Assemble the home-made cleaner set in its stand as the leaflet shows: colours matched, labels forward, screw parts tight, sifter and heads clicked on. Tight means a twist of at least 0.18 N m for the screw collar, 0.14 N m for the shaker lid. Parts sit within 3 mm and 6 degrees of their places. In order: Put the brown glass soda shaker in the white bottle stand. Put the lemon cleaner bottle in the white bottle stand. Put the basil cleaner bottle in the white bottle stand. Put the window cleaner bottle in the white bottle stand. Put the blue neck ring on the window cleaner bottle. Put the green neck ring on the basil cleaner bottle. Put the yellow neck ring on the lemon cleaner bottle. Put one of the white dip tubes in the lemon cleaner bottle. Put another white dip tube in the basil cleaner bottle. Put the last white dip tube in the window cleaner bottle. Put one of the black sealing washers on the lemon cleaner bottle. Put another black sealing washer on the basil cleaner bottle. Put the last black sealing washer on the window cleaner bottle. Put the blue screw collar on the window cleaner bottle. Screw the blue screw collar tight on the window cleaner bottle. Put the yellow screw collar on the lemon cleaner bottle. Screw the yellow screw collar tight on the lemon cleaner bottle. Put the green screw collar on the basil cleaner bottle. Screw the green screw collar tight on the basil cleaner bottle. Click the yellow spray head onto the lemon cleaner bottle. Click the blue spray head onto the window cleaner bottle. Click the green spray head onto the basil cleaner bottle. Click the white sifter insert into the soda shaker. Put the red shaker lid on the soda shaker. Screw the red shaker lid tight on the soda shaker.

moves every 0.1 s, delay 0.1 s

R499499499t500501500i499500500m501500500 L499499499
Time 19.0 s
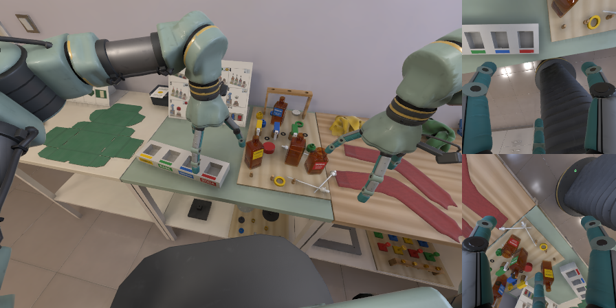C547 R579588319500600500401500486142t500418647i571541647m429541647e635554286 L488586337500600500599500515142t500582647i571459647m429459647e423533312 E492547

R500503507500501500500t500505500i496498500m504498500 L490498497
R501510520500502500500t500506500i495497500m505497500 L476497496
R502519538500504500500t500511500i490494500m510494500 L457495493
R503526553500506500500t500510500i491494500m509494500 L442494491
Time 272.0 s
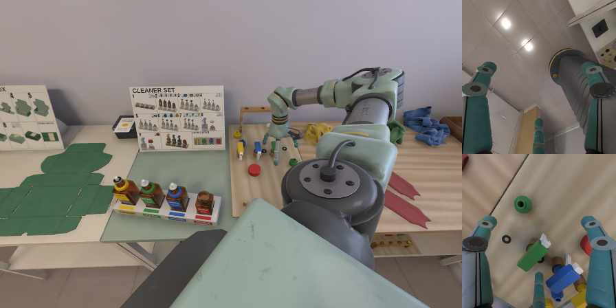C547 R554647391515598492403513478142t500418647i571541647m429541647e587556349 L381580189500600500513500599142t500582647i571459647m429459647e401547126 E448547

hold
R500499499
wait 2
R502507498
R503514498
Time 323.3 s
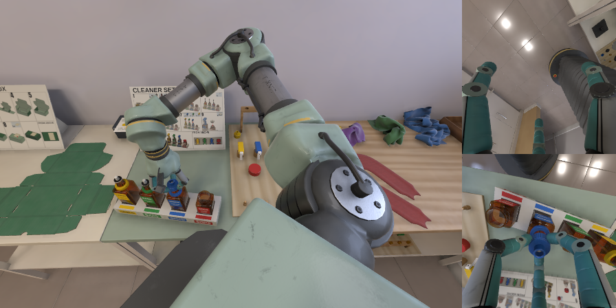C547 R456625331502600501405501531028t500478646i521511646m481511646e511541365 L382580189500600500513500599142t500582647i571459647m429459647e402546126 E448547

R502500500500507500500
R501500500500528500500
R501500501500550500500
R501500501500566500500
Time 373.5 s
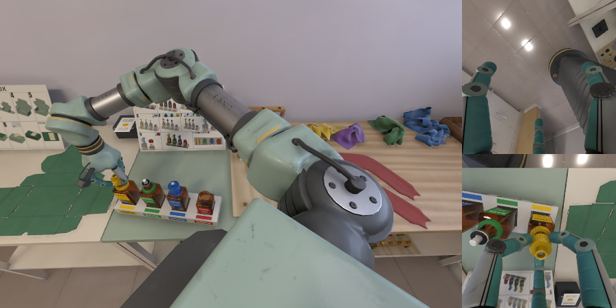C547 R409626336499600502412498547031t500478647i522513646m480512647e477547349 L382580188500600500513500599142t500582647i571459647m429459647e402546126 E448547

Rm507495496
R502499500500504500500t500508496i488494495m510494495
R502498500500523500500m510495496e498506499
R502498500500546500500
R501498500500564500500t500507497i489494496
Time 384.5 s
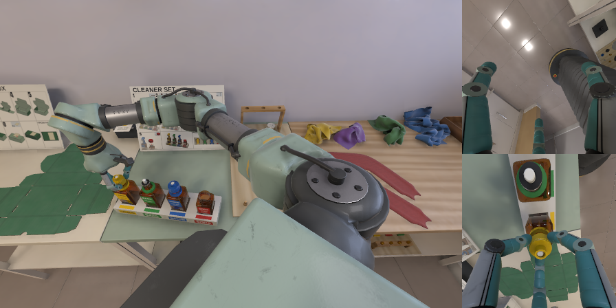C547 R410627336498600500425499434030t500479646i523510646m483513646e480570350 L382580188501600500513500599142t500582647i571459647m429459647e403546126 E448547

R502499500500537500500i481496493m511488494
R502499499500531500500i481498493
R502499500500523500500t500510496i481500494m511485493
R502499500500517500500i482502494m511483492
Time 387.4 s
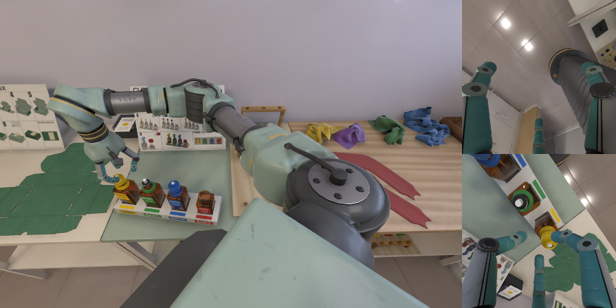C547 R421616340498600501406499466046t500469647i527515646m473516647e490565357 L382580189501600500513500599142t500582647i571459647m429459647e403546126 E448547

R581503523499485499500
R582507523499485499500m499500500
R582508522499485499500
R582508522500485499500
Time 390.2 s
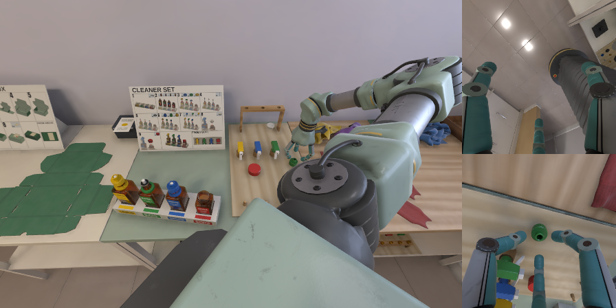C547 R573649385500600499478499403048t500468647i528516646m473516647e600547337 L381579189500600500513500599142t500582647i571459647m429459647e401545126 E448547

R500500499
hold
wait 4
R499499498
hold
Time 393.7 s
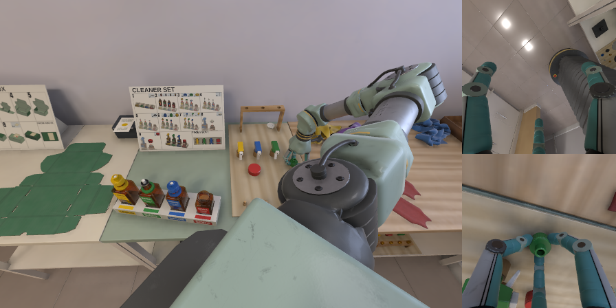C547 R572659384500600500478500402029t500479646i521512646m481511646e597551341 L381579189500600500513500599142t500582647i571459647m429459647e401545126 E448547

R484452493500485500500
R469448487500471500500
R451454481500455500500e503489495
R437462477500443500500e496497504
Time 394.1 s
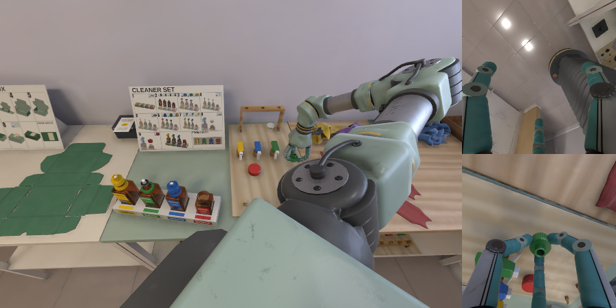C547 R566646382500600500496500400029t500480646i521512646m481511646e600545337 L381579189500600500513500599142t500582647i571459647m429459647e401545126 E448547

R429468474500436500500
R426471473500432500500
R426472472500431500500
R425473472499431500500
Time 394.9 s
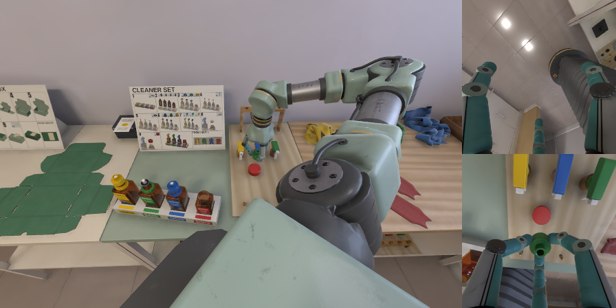C547 R520628366501600500599499485029t500480646i521512646m481512646e585554351 L381579189500600500513500599142t500582647i571459647m429459647e401545126 E448547

R425479472500431501500e435532536
R425480472500431501500e427528533
R425481472500430500500e420519531
R425482472500430500500
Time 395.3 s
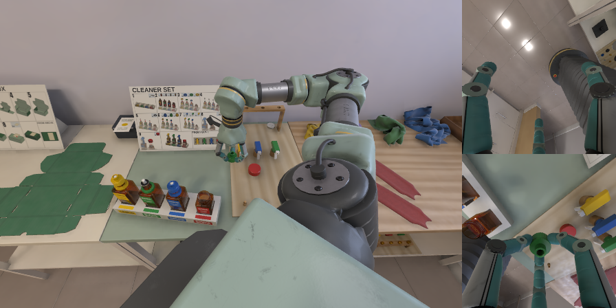C547 R496621357500600500582500557029t500480646i521512646m481512646e563563362 L381579189500600500513500599142t500582647i571459647m429459647e402545126 E448547

R425484472500430500500
R426484471500431500500
R426485472500431500500
R426487472500431500500
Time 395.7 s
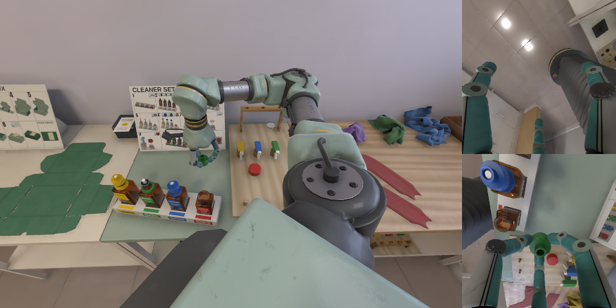C547 R472616348500600500519500598029t500480646i521512646m481512646e536563367 L382579188500600500513500599142t500582647i571459647m429459647e402545126 E448547

R427488472500431501500
R428488473500432501500
R433490474500437501500
R440494477500443501500e437488484
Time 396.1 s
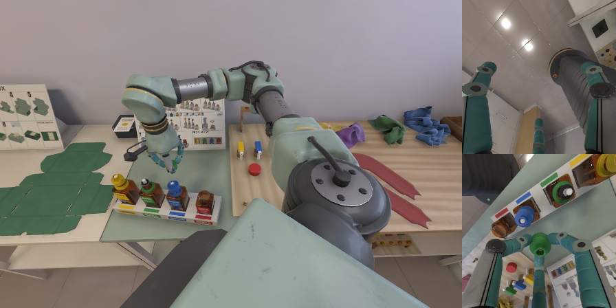C547 R449613339500600500447500585029t500480646i521512646m481512646e511557365 L382579188500600500513500599142t500582647i571459647m429459647e402545126 E448547

R454506483500456501500
R469516488500470501500
R485521494500483500500
R494519497
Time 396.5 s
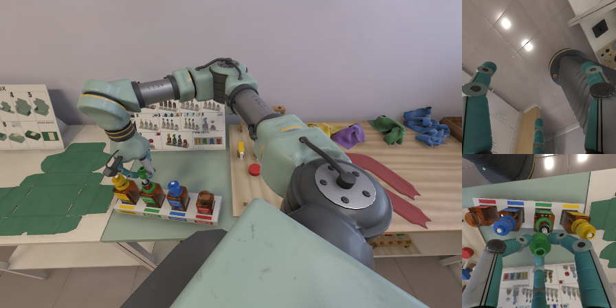C547 R434615334500600500414500551029t500480646i521512646m481512646e499558362 L382580188500600500513500599142t500582647i571459647m429459647e403546126 E448547

R499511500
R501505500
R502501500500500501500
hold
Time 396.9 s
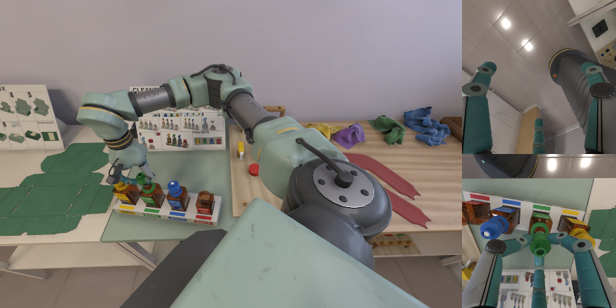C547 R433619333500600500412500547029t500480646i521512646m481512646e498559361 L382580188500600500513500599142t500582647i571459647m429459647e402546126 E448547

hold
Rt500511495i484491492m514491493
hold
hold
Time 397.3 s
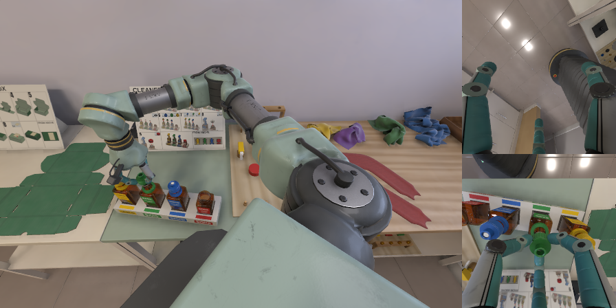C547 R433619333500600500412500547029t500479646i521512646m481511646e498560361 L382580188500600500513500599142t500582647i571459647m429459647e402546126 E448547

hold
hold
R502499501
R503499501
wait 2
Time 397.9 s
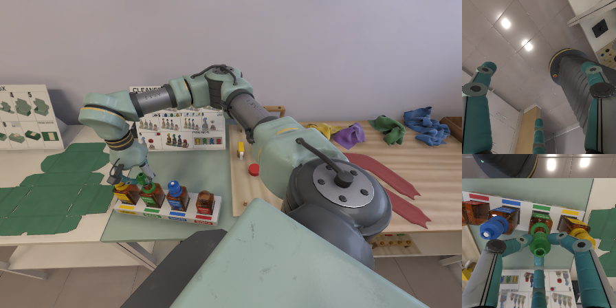C547 R433619333500600500412500547029t500479646i521512646m481511646e498560361 L382580188500600500513500599142t500582647i571459647m429459647e402546126 E448547

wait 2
R501500500
R501502500501500500500
R501504500
R501505500
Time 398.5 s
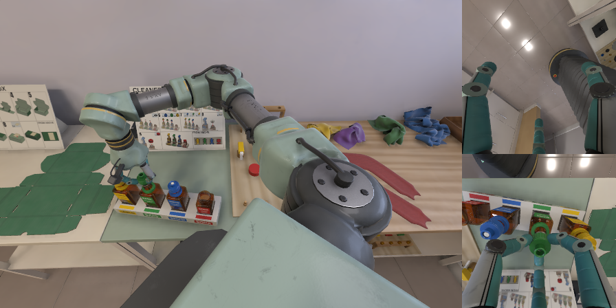C547 R433620333500600500412500547029t500479646i521512646m481511646e498560361 L382580188500600500513500599142t500582647i571459647m429459647e402546126 E448547

R502506500501500500500
R502506500
R502507500
R501507500
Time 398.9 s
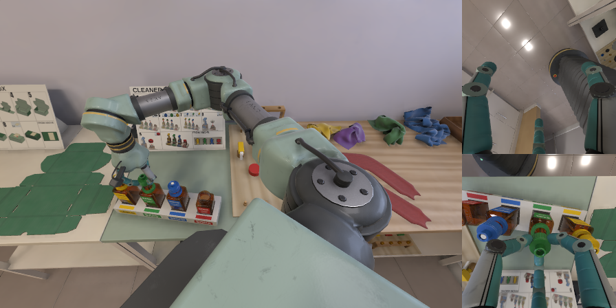C547 R433622333500600501412499547029t500479646i521512646m481511646e498561361 L382580188500600500513500599142t500582647i571459647m429459647e402546126 E448547

R501507500
R501507500
R502507500
R502507500
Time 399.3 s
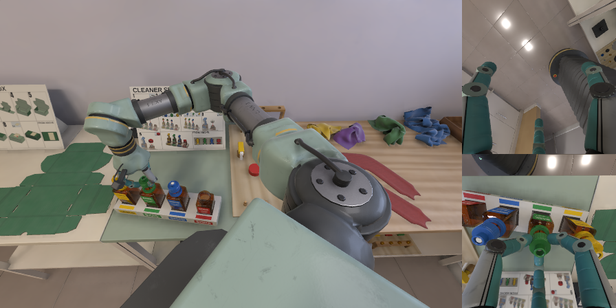C547 R433624333500600501412499547028t500479646i520512646m481511646e498562361 L382580188500600500513500599142t500582647i571459647m429459647e402546126 E448547

R502498500
hold
R502498501
hold
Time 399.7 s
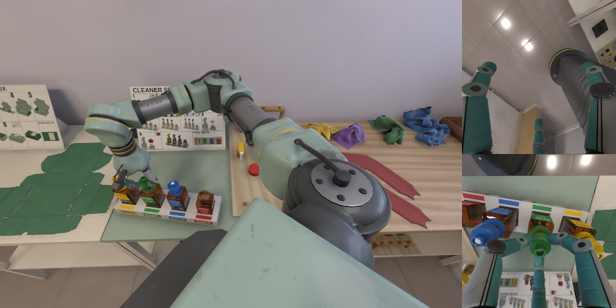C547 R433624333500600502412499547028t500479646i520512646m481511646e498562361 L382580189500600500513500599142t500582647i571459647m429459647e402546126 E448547

hold
hold
R502499500500523500500
R502499500500546500500
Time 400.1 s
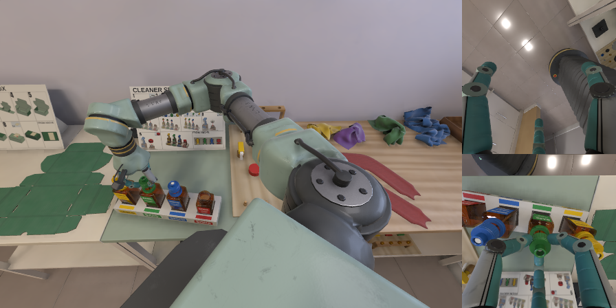C547 R433624333500600501413499550028t500479646i521512646m481511646e498562361 L382580188500600500513500599142t500582647i571459647m429459647e402546126 E448547

R502499500500566500500
R502499500500573500500e499520497
R502499500500575500500
R501500500500576500500
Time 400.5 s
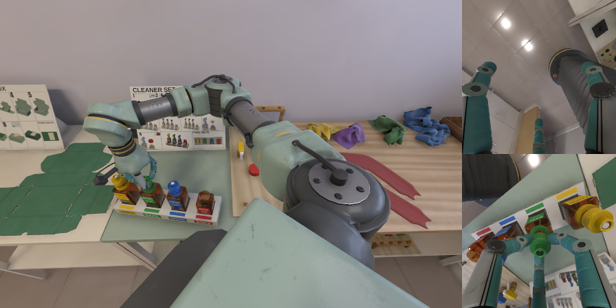C547 R433624333501600501470500595028t500479646i521512646m481511646e498568360 L382580188500600500513500599142t500582647i571459647m429459647e402546126 E448547

R501500501500576500500e498523495
R502500501501576500500
R502500501501576500500e499517496
R502500500501576500500e498509497
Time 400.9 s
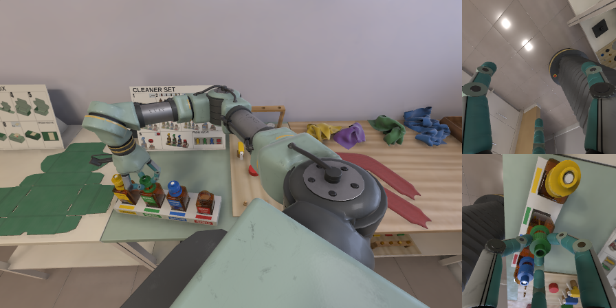C547 R433624333502600500551499586028t500479646i521512646m481511646e498574359 L382580188500600500513500599142t500582647i571459647m429459647e402546126 E448547

R502500500500576500500e500504499
R502500500500577500500e500503499
R502500501500577500500e502503500
R502500501500576500500e499502499
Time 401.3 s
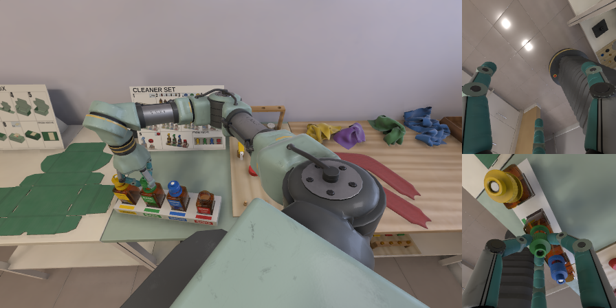C547 R433625333501600499598499520029t500479646i521512646m481511646e498575359 L382580189500600500513500599142t500582647i571459647m429459647e402546126 E448547

R502500501500576500500e501502500
R502500500500576500500e500504499
R502500500500576500500e500503499
R502500500500576500500e499502499
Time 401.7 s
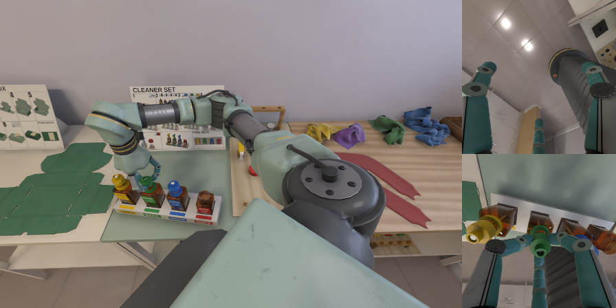C547 R433625333499600498581500441029t500479646i521512646m481511646e499576359 L382580188500600500513500599142t500582647i571459647m429459647e402546126 E448547

R502500500500576499500e499502499
R502500500500576499500e499502499
R502500499500576500500e498501499
R502500499500576500500e499499500
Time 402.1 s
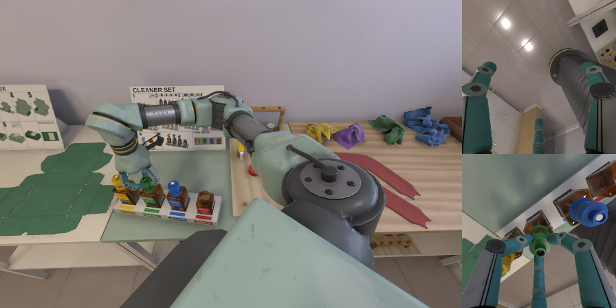C547 R433625333499600499511499401029t500479646i521512646m481511646e499577359 L382580188500600500513500599142t500582647i571459647m429459647e402546126 E448547

R502500500500576500500e499499500
R502500500500576500500e498498500
R502500500500576500500e497499499
R502500499500574500500e498501499
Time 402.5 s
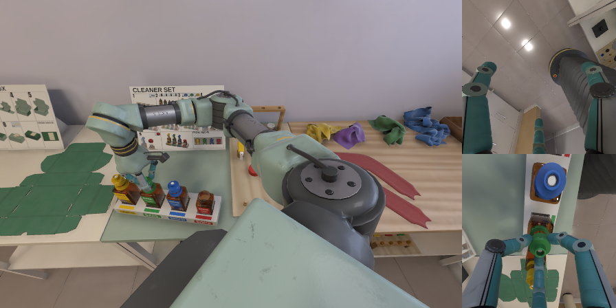C547 R433625333499600501434500425028t500479646i521512646m481511646e499576359 L382580188500600500513500599142t500582647i571459647m429459647e402546126 E448547

R501500499499563500500
R501500500499548500500
R501499500500529500500
R502499500500515500500
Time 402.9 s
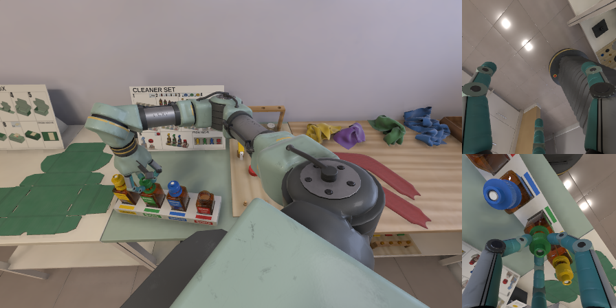C547 R433625333499600501403499476029t500479646i521512646m481511646e499577358 L382580188500600500513500599142t500582647i571459647m429459647e402546126 E448547

hold
hold
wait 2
R501499500500498500500t500505498i492495497m508496497
R501499500500492500500t500501500i499500500m501500500
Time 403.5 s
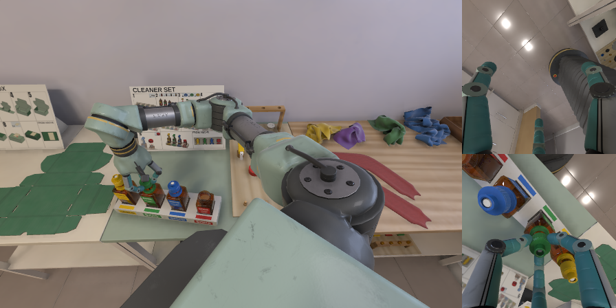C547 R433625333499600501402499480029t500479646i521512646m481511646e499578358 L382580188500600500513500599142t500582647i571459647m429459647e402546126 E448547

R501499500500473500500t500499500i501501500m499501500
R502500500500453500500t500497500i502501500m498501500
R502500500500437500500t500496500i503501500m497502500
R502499500500429500500t500494500i505502500m496503500
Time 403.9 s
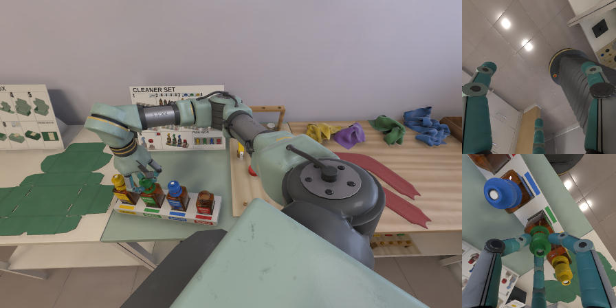C547 R433625333499600501413500452034t500477647i522514646m478512647e499575359 L382580188500600500513500599142t500582647i571459647m429459647e402546126 E448547

R501498500500426500500t500495500m496503500
R501498500500426500500i502501500
R501499500499426500500
R502499501499426500500i499499500
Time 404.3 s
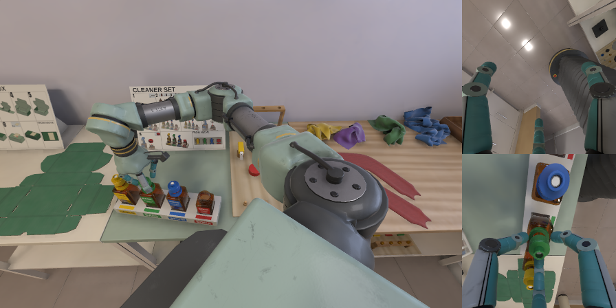C547 R433625333499600500474500403044t500471647i526515646m474515647e499568361 L382580188500600500513500599142t500582647i571459647m429459647e402546126 E448547

R502499501499425500500
R502498501500425500500
R501498500500426501500
R501499500500426501500
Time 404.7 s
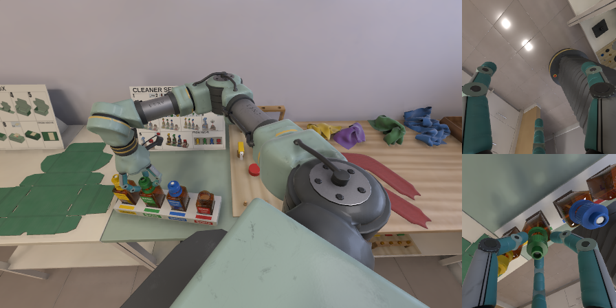C547 R433625333500600499553499415043t500471647i525515646m474515647e498562361 L382580188500600500513500599142t500582647i571459647m429459647e402546126 E448547

R501499500500426500500
R502499500500425500500
R502499500500425500500
R502499500500425500500
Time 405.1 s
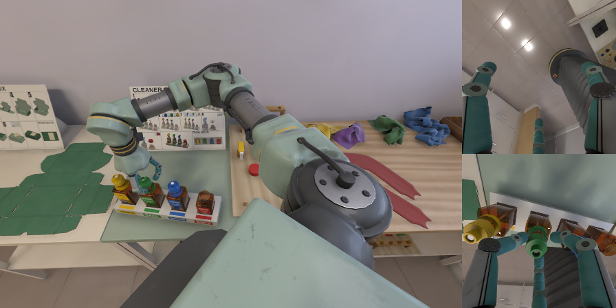C547 R433625333501600499598499481043t500471647i525515646m474515647e497556361 L382580188500600500513500599142t500582647i571459647m429459647e402546126 E448547

R501498500500426500500
R501498500500426500500
R501498500500426500500
R502499500500426500500
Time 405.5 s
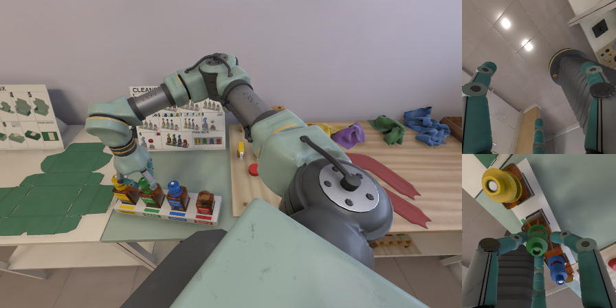C547 R433625333501600500581499558043t500471647i525515646m474515647e496551360 L382580188500600500513500599142t500582647i571459647m429459647e402546126 E448547

R502499500499425500500
R502499500499425500500
R502499500500425500500
R501499500500426500500
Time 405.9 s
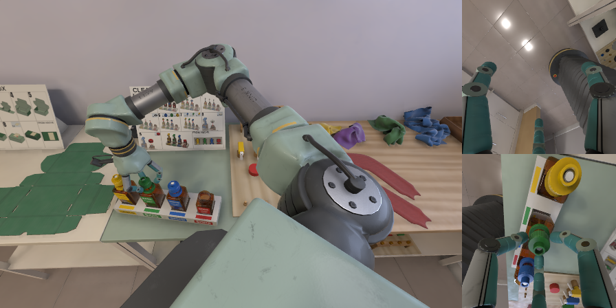C547 R433625333501600501513499599043t500471647i525515646m474515647e495546360 L382580188500600500513500599142t500582647i571459647m429459647e402546126 E448547

R501499500500426500500
R501498500500426500500
R502499500500425500500
R502498500500429500500
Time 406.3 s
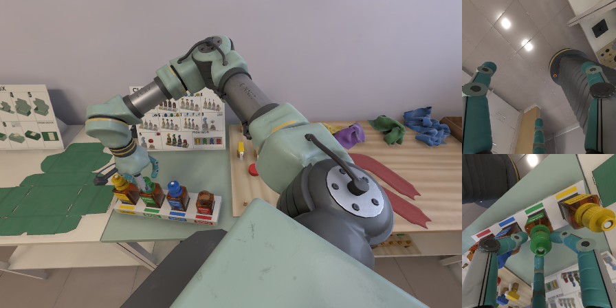C547 R433625333500600501437499577043t500471647i525515646m474515647e494542359 L382580188500600500513500599142t500582647i571459647m429459647e402546126 E448547

R502499500500446500500
R502499500500467500500t500504500i497498500m504497500
R501499500500487500500t500505500i496498500m505497500
R501499500500498500500t500505500i496498500
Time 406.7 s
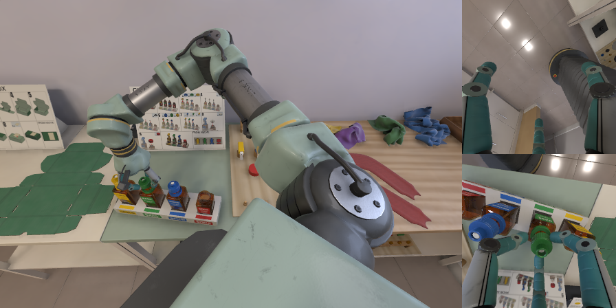C547 R433625333500600502405499531040t500473647i524514646m475514647e494540358 L382580188500600500513500599142t500582647i571459647m429459647e402546126 E448547

R502499500500502500500t500505500i500501500m505497500
R502499500t500505500i501501500m505497500
Rt500505500m505497500
Rt500505500m500500499
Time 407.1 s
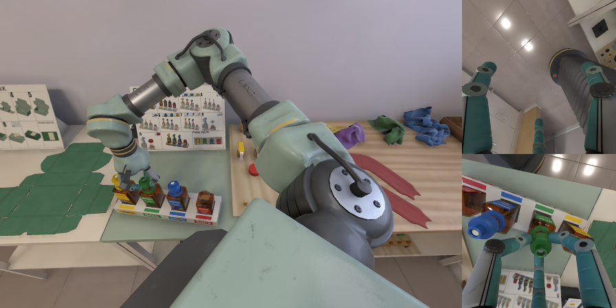C547 R433625333500600502405499531032t500479647i524514647m480512647e494540358 L382580188500600500513500599142t500582647i571459647m429459647e402546126 E448547

Rt500503498i495497498m505496497
Rt500506496i489493495m511493494
R501499500500504500500t500507496i488493495m513491494
R501499500500523500500
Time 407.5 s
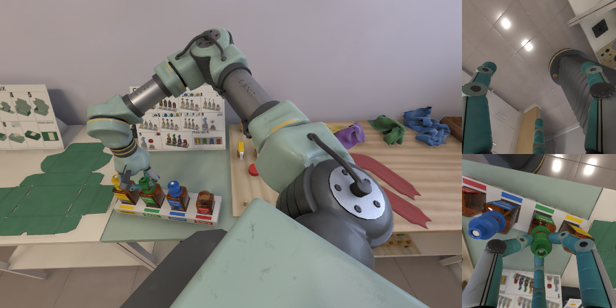C547 R433625333500600502405499532029t500480646i523513646m481511646e494540358 L382580188500600500513500599142t500582647i571459647m429459647e402546126 E448547

R501498500500546500500i490495497m512493495
R502498500500564500500i490496497
R502499500500573501500m511493495
R502499501500575501500t500508497i488496496m512492495
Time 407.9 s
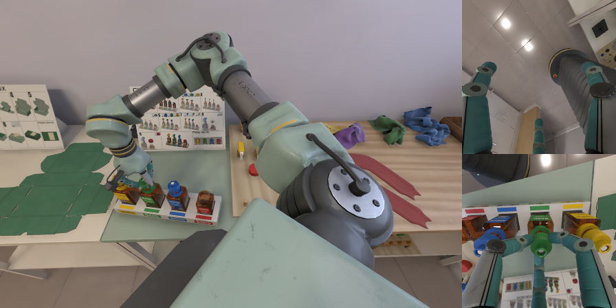C547 R433625333501600501438499578029t500480646i523512646m481511647e494543359 L382580188500600500513500599142t500582647i571459647m429459647e402546126 E448547

R501499501500576501500t500510496i487495495m513491494e502517503
R501499501500576500500t500511495i485494494m514490492
R501499500500576500500m515490492
R502499500500576500500
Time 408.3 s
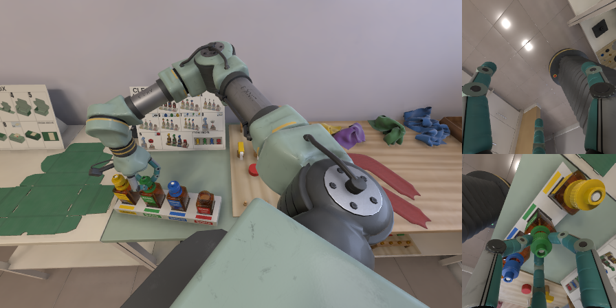C547 R433626333501600500516499599029t500480646i523513646m481511647e495548360 L382580188500600500513500599142t500582647i571459647m429459647e402546126 E448547

R502499500500576500500i485493494
R502499500500576500500
R502499501500576500500
R502500501500576500500
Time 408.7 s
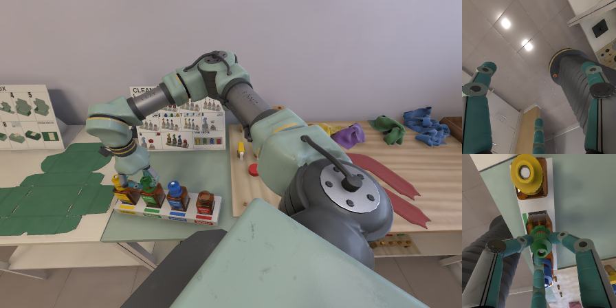C547 R433626333501600499584499555029t500480646i523513646m481511647e497552361 L382580188500600500513500599142t500582647i571459647m429459647e402546126 E448547

R502500501500576500500
R502500500500576500500
R502500500500577500500
R502500500500577500500
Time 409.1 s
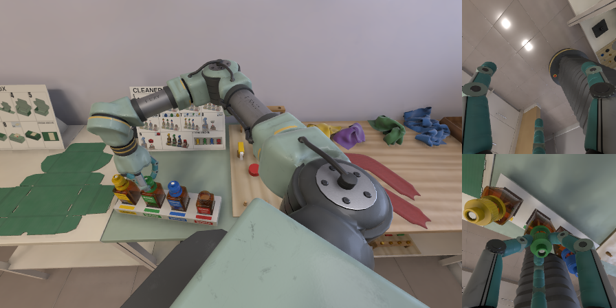C547 R433626333500600498597499475029t500480646i522512646m481510647e498558361 L382580188500600500513500599142t500582647i571459647m429459647e402546126 E448547

R502500500500576500500
R502500500500576499500
R502500500500576499500
R502500500500576499500i484494493m515490492
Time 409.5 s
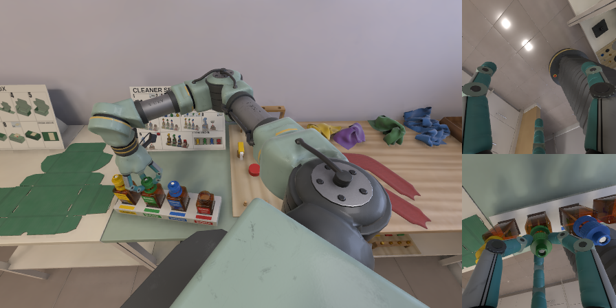C547 R433626333499600498546499411029t500480646i522513646m481510647e499563361 L382580188500600500513500599142t500582647i571459647m429459647e402546126 E448547

R502500500500576500500
R502500500500576500500
R502500499500576500500e498524495
R502499499500576500500
